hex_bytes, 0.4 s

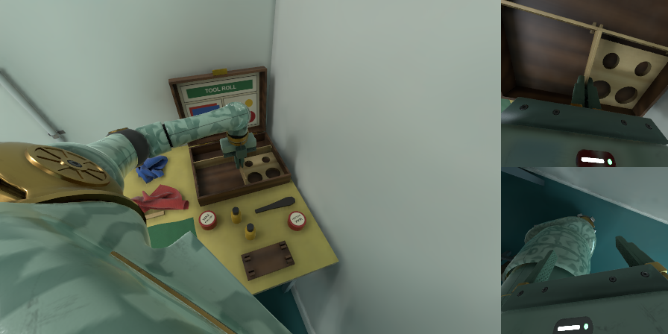R 228 781 -111, 0 100 0, 75 0 -66, 110. L -40 539 485, 0 100 0, 95 0 31, 3. Base. Head 41 49. Camera 1387, 0 75 66, 100 0 0

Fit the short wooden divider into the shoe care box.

8008008008008008000008047FB84C800800800FFF800800800800800
